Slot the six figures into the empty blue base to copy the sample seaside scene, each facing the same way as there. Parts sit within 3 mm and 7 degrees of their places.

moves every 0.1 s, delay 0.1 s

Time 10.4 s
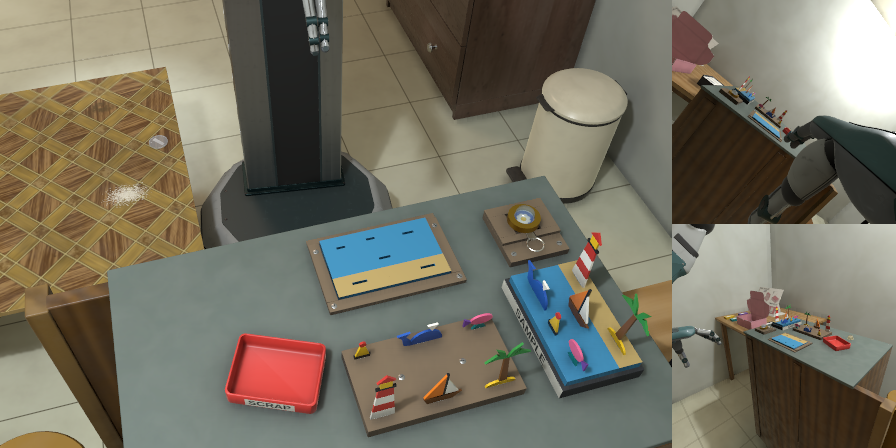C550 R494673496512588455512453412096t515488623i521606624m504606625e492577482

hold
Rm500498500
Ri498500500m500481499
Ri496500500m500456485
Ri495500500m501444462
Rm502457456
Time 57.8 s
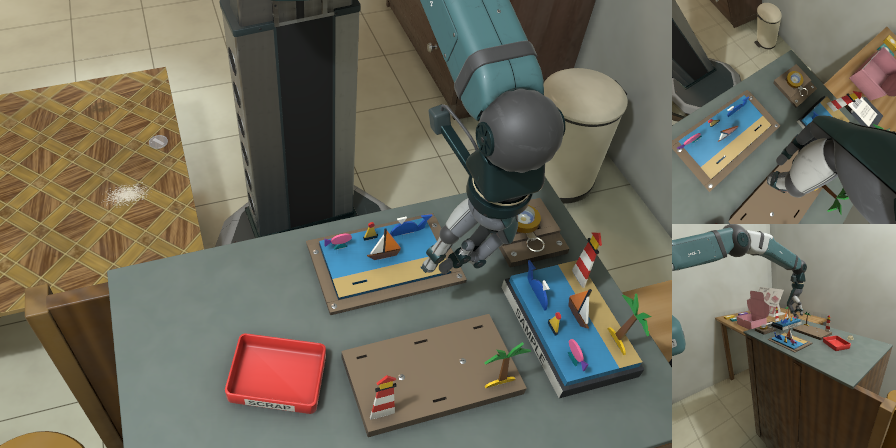C550 R534666375441580485575560527006t515531625i515561626m506544574e517587453

R511496478481542489500
R511496478482542486500
R510496478484542483500
R510496477485540481500
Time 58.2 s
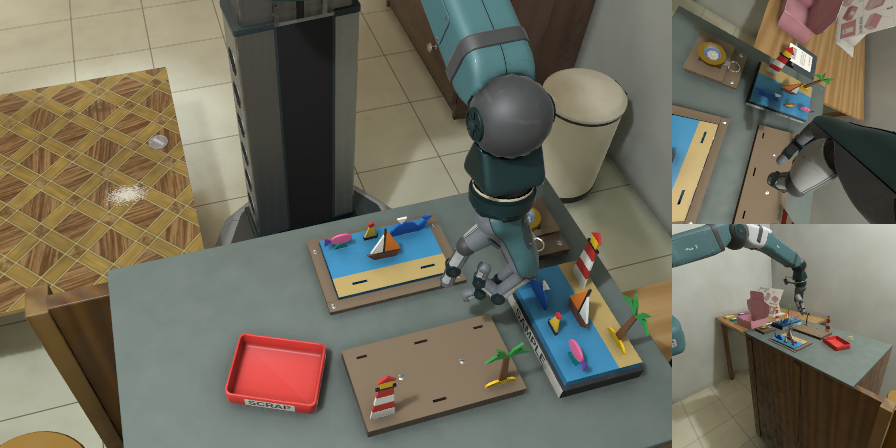C550 R539665366449586498580547463006t515532625i515561626m506544574e515581455

R511497475485539478500
R512498474486538476500
R511501475488534475500
R510507477490527478500
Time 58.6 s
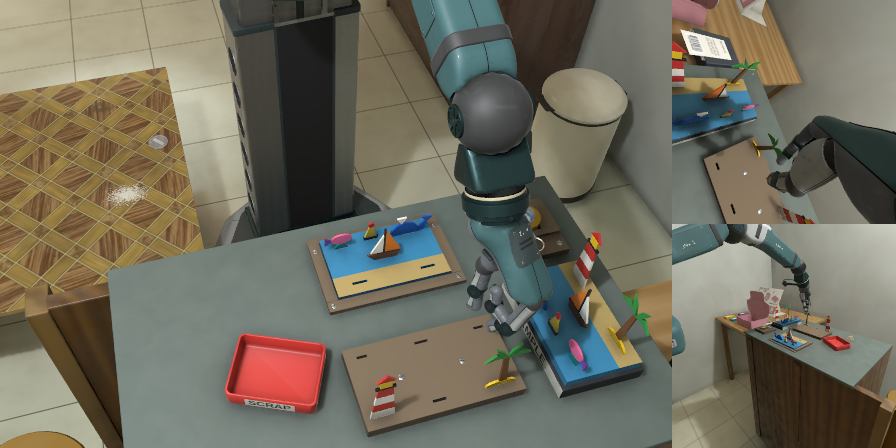C550 R545664356478597501554513417006t515532625i515561626m506544574e514578456

R507514484493518484500
R503517492
R501516498499502498500
R500513500
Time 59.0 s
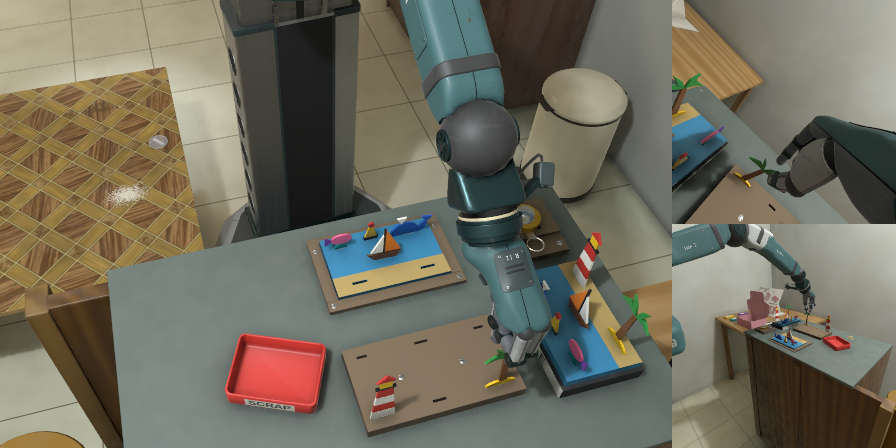C550 R549668348500600495530495405006t515532625i515561626m506544574e514581455

R500509501
hold
R499501500
hold
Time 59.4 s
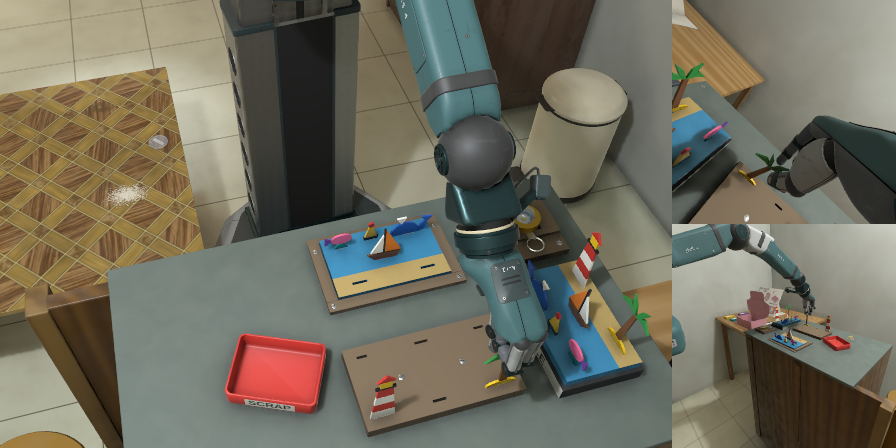C550 R549672348500600494530495405006t515532625i515561626m506544574e514583454

hold
Rt500506500i501493500
hold
Rt500506500i501493500
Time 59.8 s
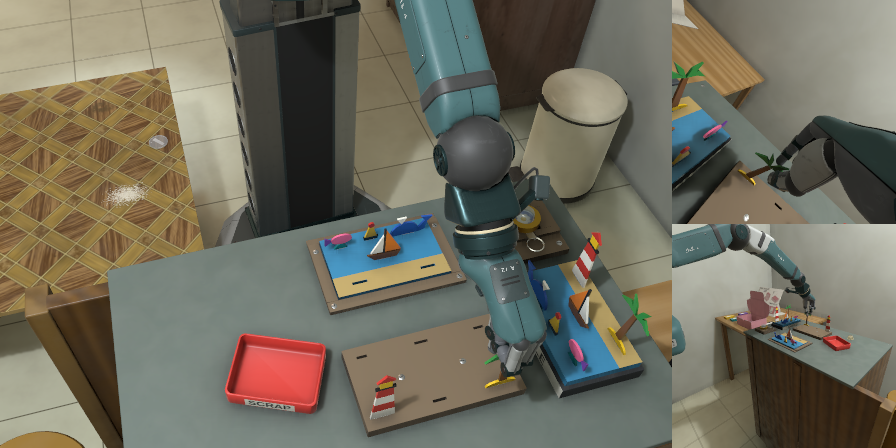C550 R549672348500600494530495405002t515534625i516559626m506544574e514583454

Rt500506500i501494499
R500497500t500505500
R500493500t500501499
R498489503t501503499i501496499m500500499
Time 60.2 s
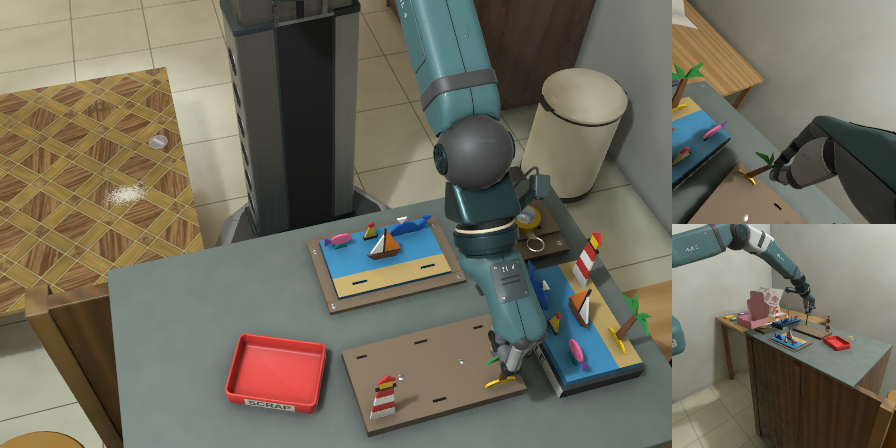C550 R549671348500600494530495405000t515539625i516554626m506544574e514583454

R494487507m500500498
R485487514500501500500i500496499m500500497
R474489523500502501500t500503499
R466492531499502501500
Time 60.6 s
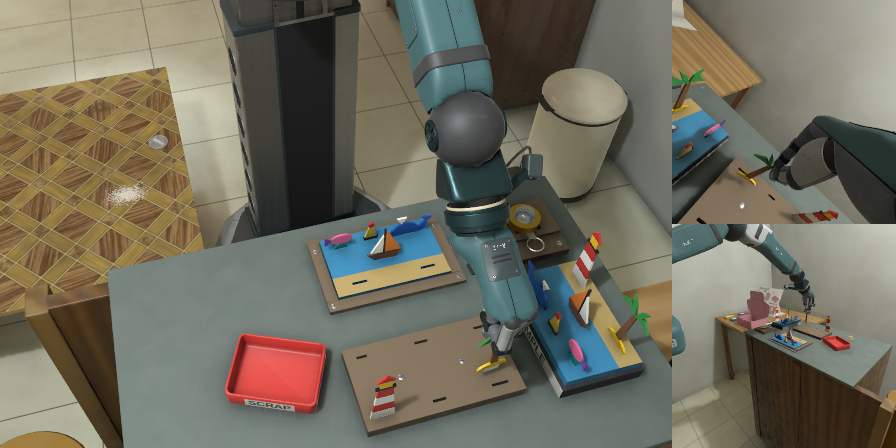C550 R544666352500600494529494404000t515538625i517553626m506544572e512576457

R461495536499502502500
R460497538500503502500
R459498538500503502500
R460499537500503502500
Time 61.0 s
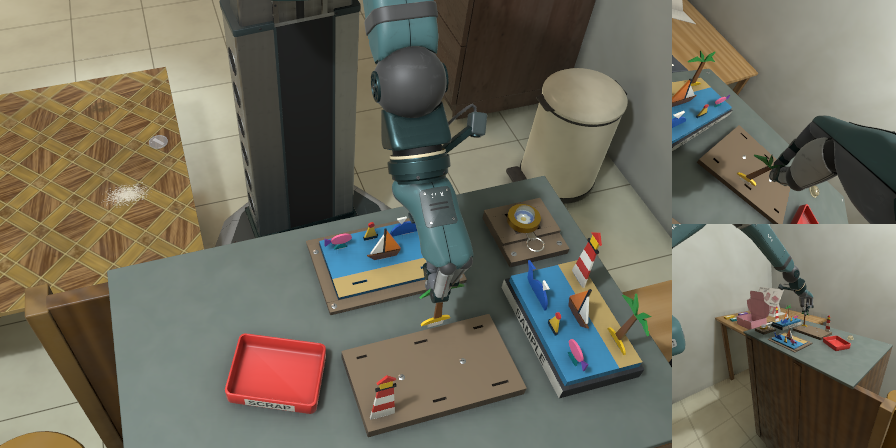C550 R529664368498600492525493404000t515538625i516552626m506544571e506561465

R461500535500503502500
R465501531501503502500
R471503525501503501500
R478505519500503501500
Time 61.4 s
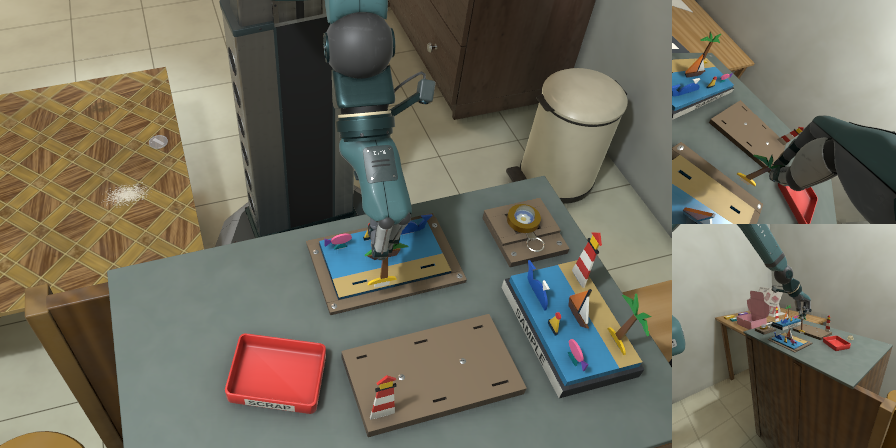C550 R514664382495600492521493403000t515538625i516552626m506544571e499551474

R485507512
R491508506
R496508502501501500500
R499506500
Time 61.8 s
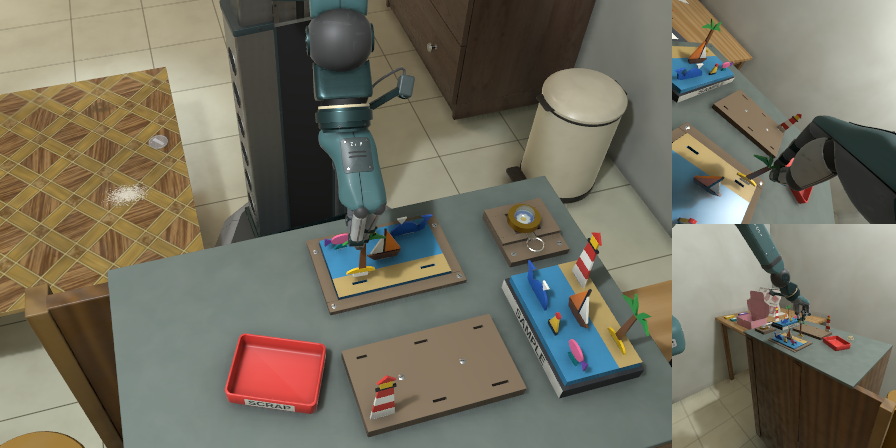C550 R509667386494599492519493402000t515538625i516552626m506544571e497550475

hold
R500500500
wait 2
R500502501499499501500
R501505501497498501500
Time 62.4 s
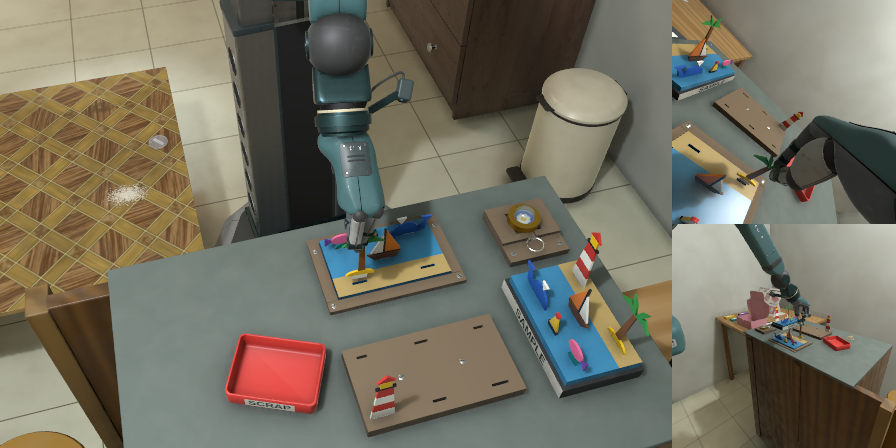C550 R508668386494600492518494402000t515538625i516552626m506544571e497550475

R501505501
R500503500
R500503500
R501503500
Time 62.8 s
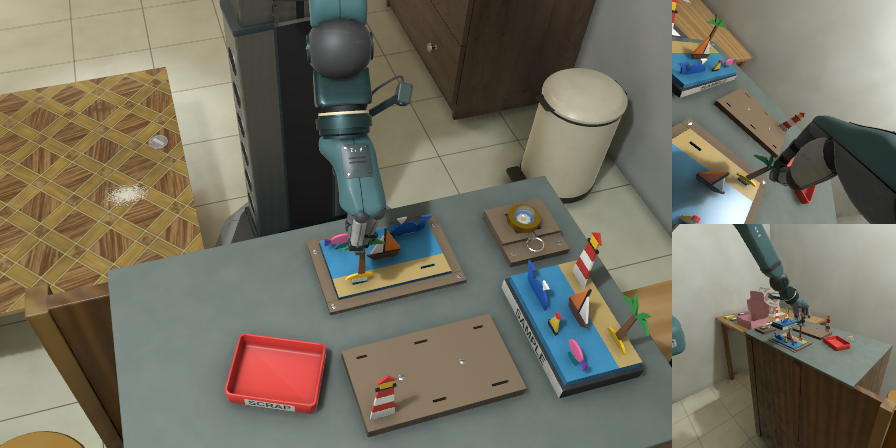C550 R509670387493599490520491402000t515538625i516552626m506544571e497551474

R501503500
R500503500
hold
hold
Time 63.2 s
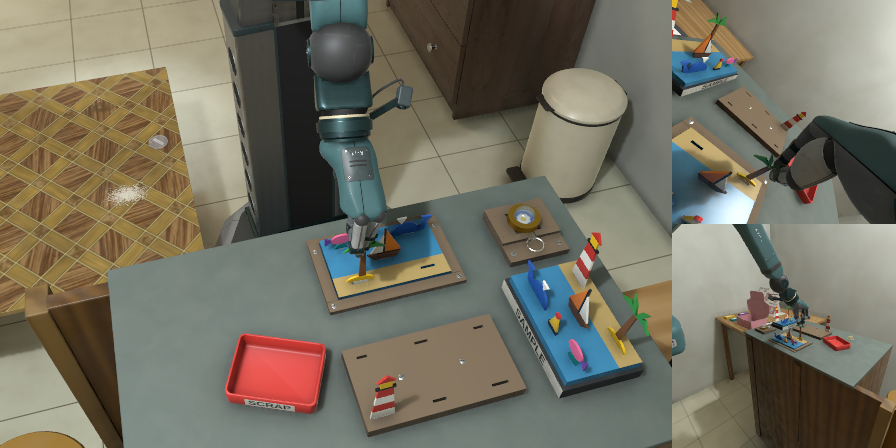C550 R509671387493599490520491402000t515538625i516552626m506544571e497552473

hold
R498501500t501503499i500498499m500500499
R496503499500500501500
R496505498
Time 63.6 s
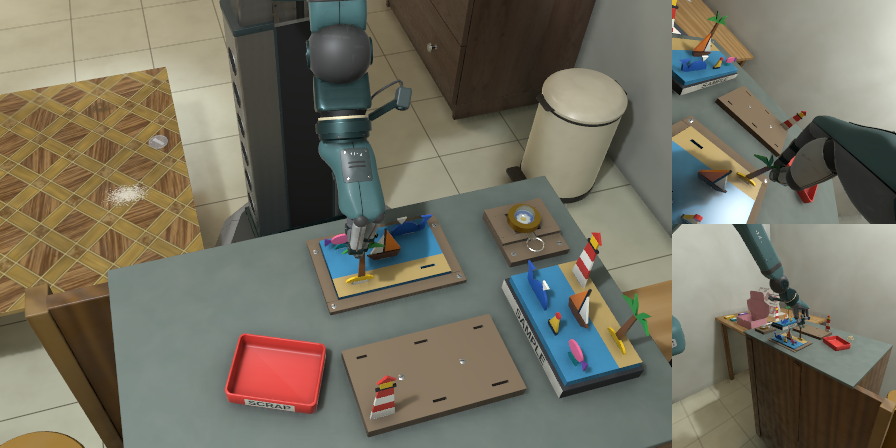C550 R508672387493599490520491402000t515538625i516553626m506544571e497552473

R496505498499499501500m500500501
hold
R499500500500500500500t500502499
hold
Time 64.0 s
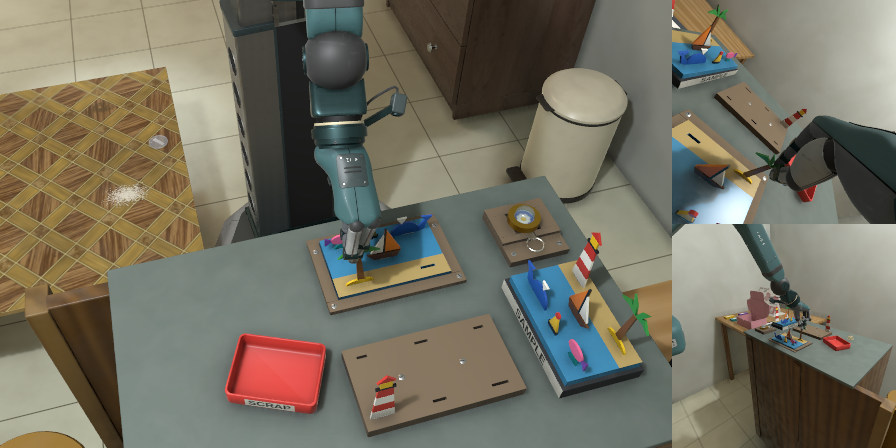C550 R507673386492599489521491403000t515538624i516553626m506544571e497553472

hold
Rm500500501
hold
Rt500501500i500499500
Rm500500499
Rt500499500i500501500m500500499
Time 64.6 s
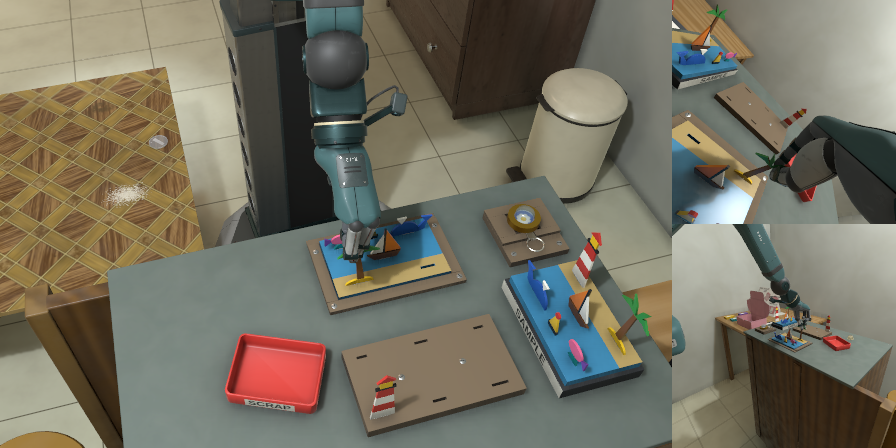C550 R507673386492599489521491403000t515538624i516553626m506544572e497553472

Rt500497500i500503500
Rt500495500i499505500
Rt500493500i499508500m500500501
Rt500497500m500500502
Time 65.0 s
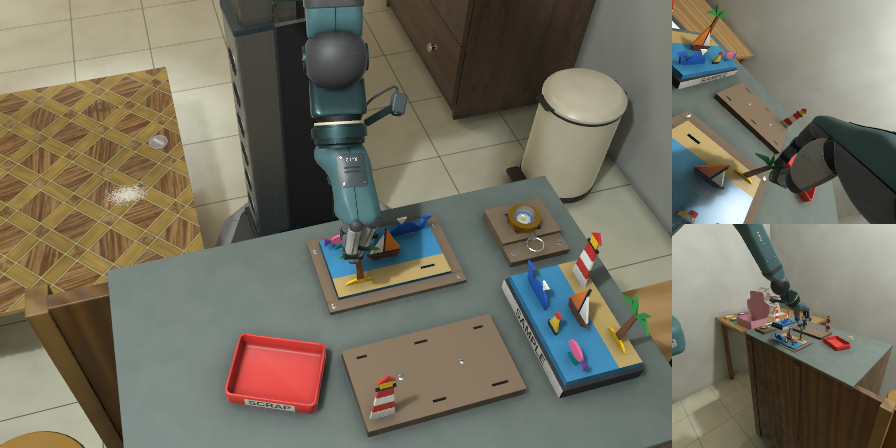C550 R507673386492599489521491403000t515535624i516555626m506544571e497553472

hold
Rm500500502
hold
hold
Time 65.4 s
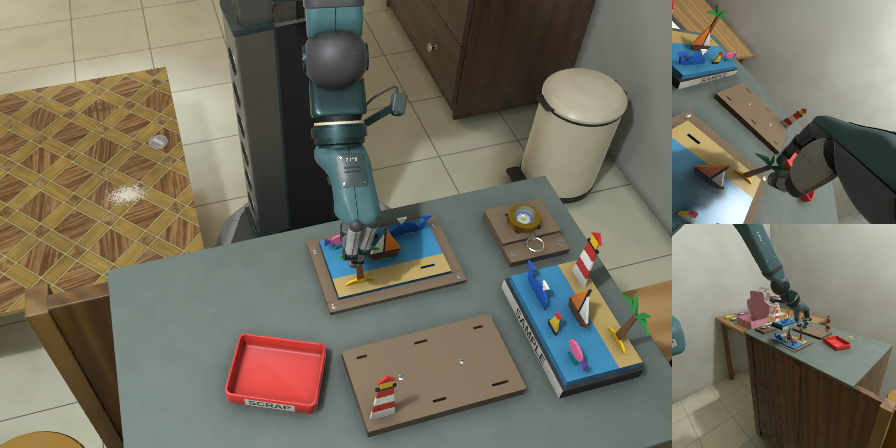C550 R507673386492599489521491403006t515532624i515561626m506544573e497553472

hold
hold
hold
hold
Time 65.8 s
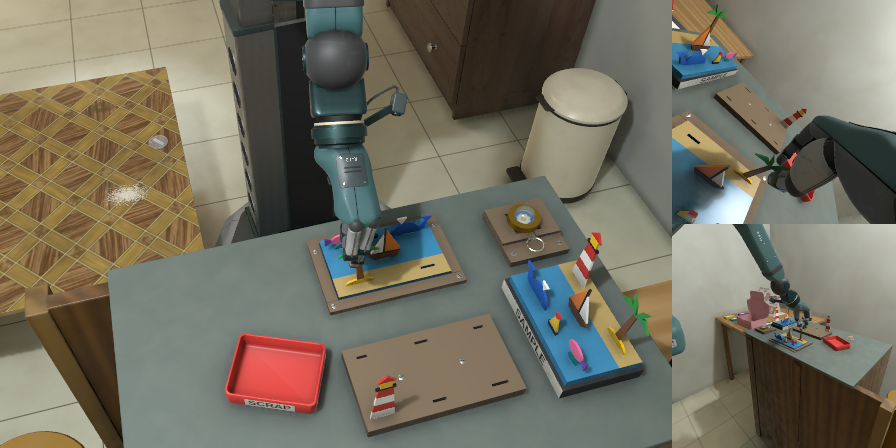C550 R507673386492599489521491403006t515532624i515562626m506544574e497553472

hold
R500492500
R500485500
R500479497
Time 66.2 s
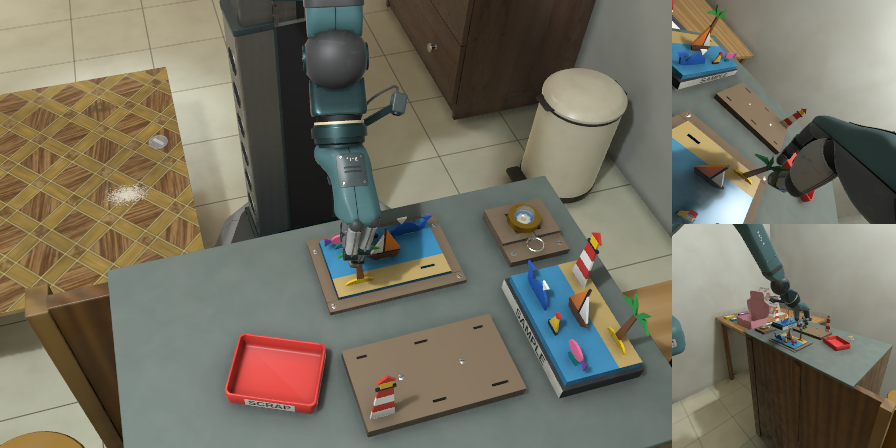C550 R507672386492599489521491403006t515532624i515562626m506544574e497552472

R502478490
R505482473501501499500
R507488459502502498500
R509493450502503497500
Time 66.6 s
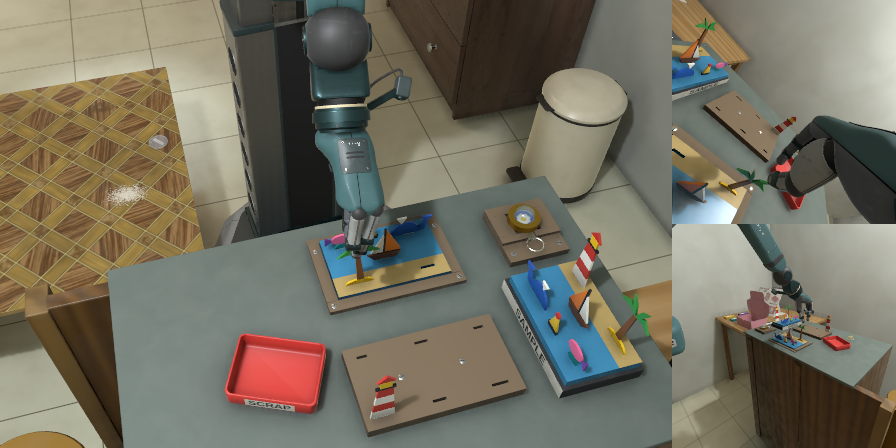C550 R508664381493599490520491402006t515532624i515562626m506544574e497550474

R510495448501503497500
R510497447501504496500
R509498448501504496500
R509501449501503497500
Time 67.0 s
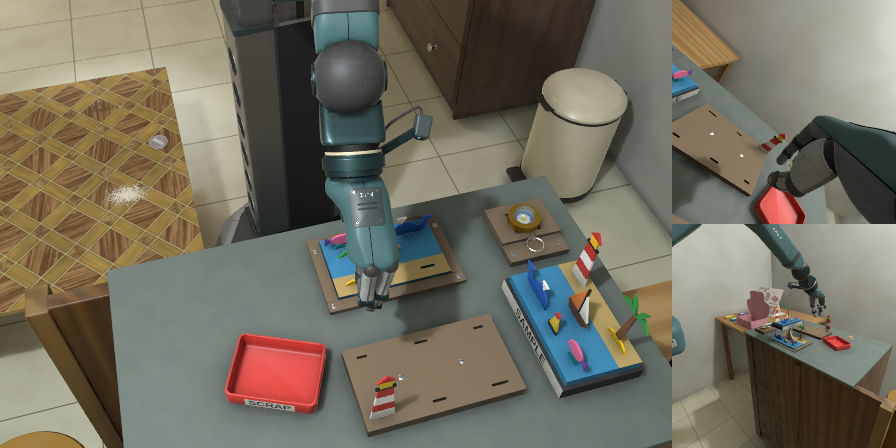C550 R512661360497600493515494401006t515532624i515562626m506544574e498561464

R509504452500502498500
R506513466500502498500
R503521481
R501523492
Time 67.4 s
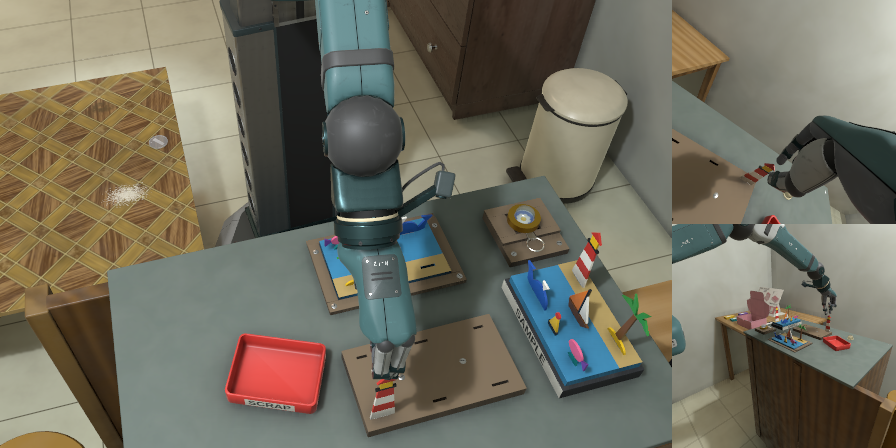C550 R515663341500600495511495401006t515532624i515562626m506544574e500579453

R500519497
R500515500
R500511500
R500506500
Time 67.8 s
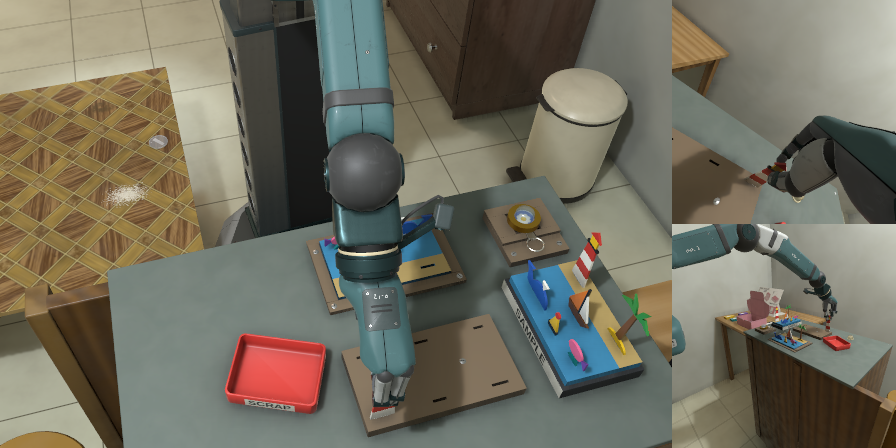C550 R516672339500600495511495401006t515532624i515562626m506544574e500585450

hold
hold
hold
Rt501505500i501493500
hold
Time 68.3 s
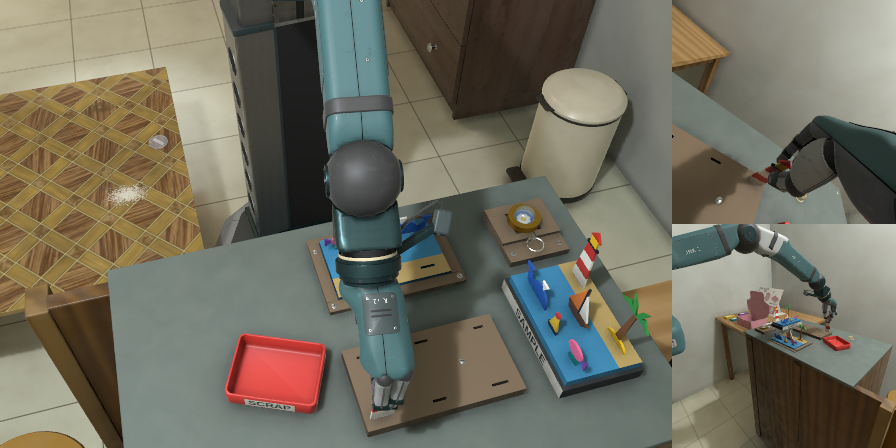C550 R516673339500600495511495401006t515532624i515562626m506544574e500586450

Rt500505500i501493500
Rt500505500i501493499
Rt500505500
Rt500505500
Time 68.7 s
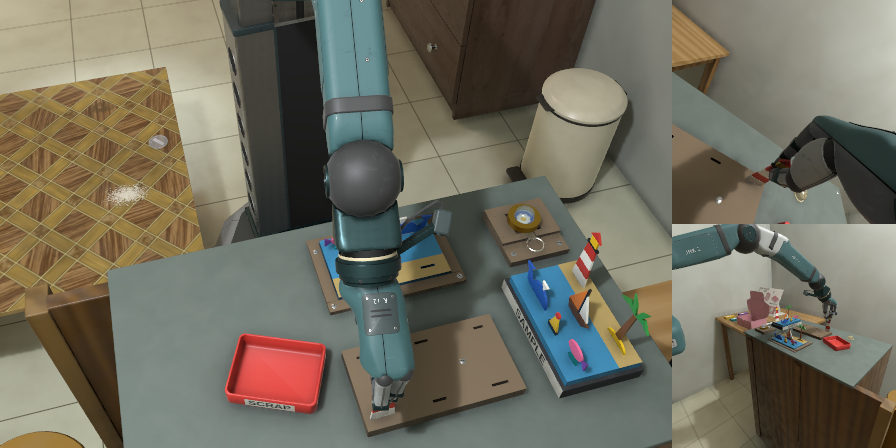C550 R516673339500600495511495401000t515537625i516554626m506544574e500586450

Rt500503499i500496499m500500499
Rm500500498
R500498500t500501499m500500497
R500495500
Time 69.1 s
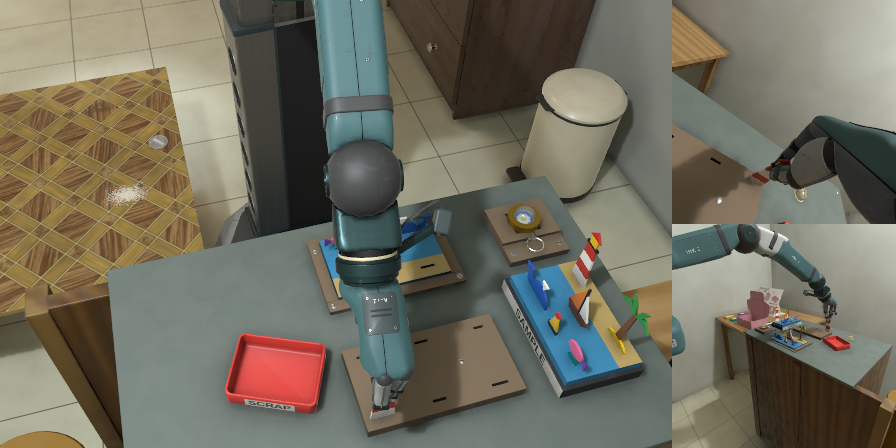C550 R516673339500600495511495401000t515538625i516553626m506544573e500586450

R500490502
R501487506
R504488515
R508490526500499499500
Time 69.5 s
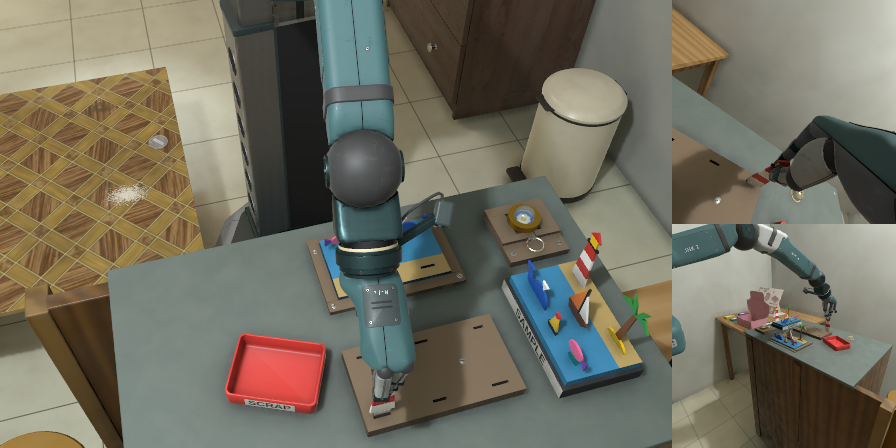C550 R516670340500600495511495401000t515537625i516552626m506544571e500583451

R511492537
R513494544501499499500
R514496548501499498500
R515498548501499498500
